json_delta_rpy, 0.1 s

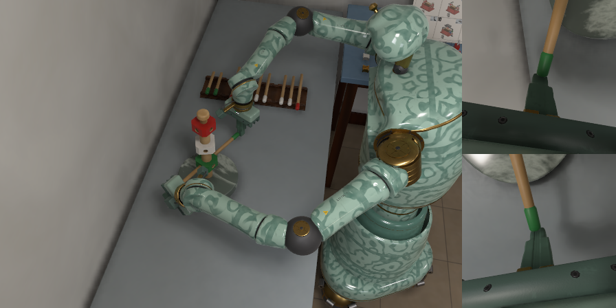R 564 11 96, 2 3 -100, 88 -48 0, 0. L 730 309 97, 60 -37 -71, -62 34 -71, 0. Base. Camera 373 1022 1232, 14 -62 -77, -98 -21 -1

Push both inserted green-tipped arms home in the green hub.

{"right": {"position": {"x": 0.9, "y": 2.2, "z": 0.2}}, "left": {"position": {"x": -1.1, "y": -2.7, "z": 0.1}}}
